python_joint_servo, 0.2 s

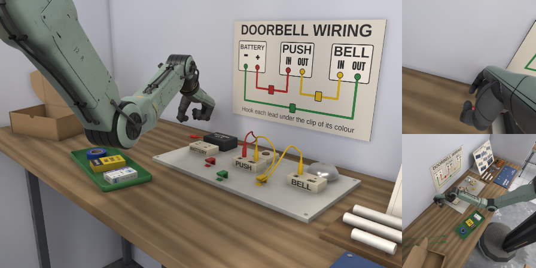R joints -20 31 79 1 -68 37, 758 294 63, 5 42 -91, 99 -15 -1, 11, tips 23 35 129, 23 78 131, 8 52 89, -13 48 80. Torso joints 641. Camera -110 -547 377, 71 65 -29, 67 -74 0
arm.servo_j([-0.352, 0.548, 1.386, 0.013, -1.182, 0.648])
arm.gripper.move(0.011)
arm.move_thumb(0.023, 0.035, 0.129)
arm.move_index(0.023, 0.078, 0.131)
arm.move_middle(0.008, 0.052, 0.089)
arm.move_ring(-0.013, 0.048, 0.080)
torso.move(0.641)

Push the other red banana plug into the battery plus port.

arm.servo_j([-0.357, 0.545, 1.378, 0.005, -1.162, 0.652])
arm.gripper.move(0.012)
arm.move_thumb(0.022, 0.034, 0.129)
arm.move_index(0.024, 0.078, 0.131)
arm.move_ring(-0.013, 0.048, 0.079)
